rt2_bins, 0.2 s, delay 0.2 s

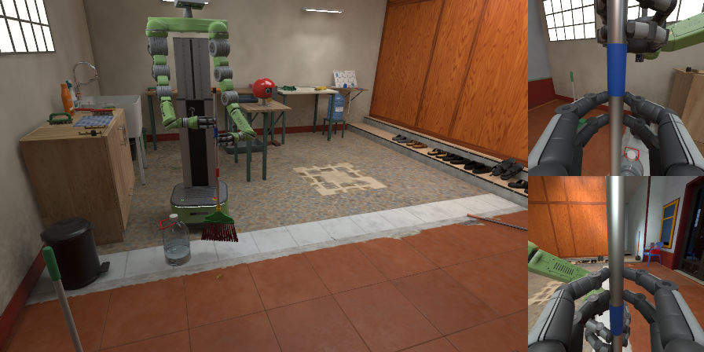R 503 153 949, -7 100 0, 100 7 1, 14, tips 19 -14 146, 18 16 146, -18 15 146, -18 -15 146. L 499 164 831, 52 -86 0, -86 -52 0, 15, tips 18 15 146, 18 -16 146, -18 -15 146, -18 16 146. Base. Camera 2284 194 1347, -91 14 -39, 14 99 2

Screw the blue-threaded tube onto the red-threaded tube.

0 128 128 128 128 128 128 221 128 121 131 128 137 130 128 138 131 128 119 130 128 128 128 128 128 128 255 128 128 128 128 128 128 128 128 128 128 128 128 128 128 128
